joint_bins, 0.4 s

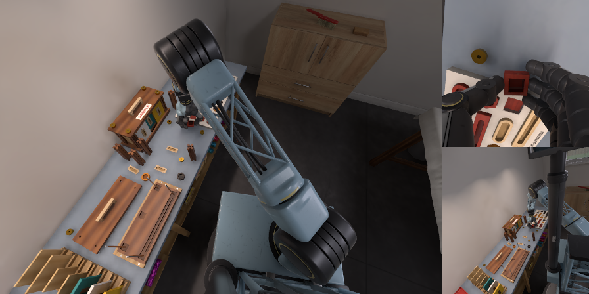R joints -50 57 -14 88 21 37 -70, 627 480 842, 0 0 -100, -8 100 0, 34, tips 0 -28 175, 30 24 177, 0 29 178, -30 23 177. Torso joints 590. Base. Camera 5 213 1723, 48 7 -87, 14 -99 0

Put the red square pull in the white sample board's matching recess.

118 135 106 117 154 142 211 32 128 128 128 128 128 128 128 128 128 128 128 128 128 128 128 128
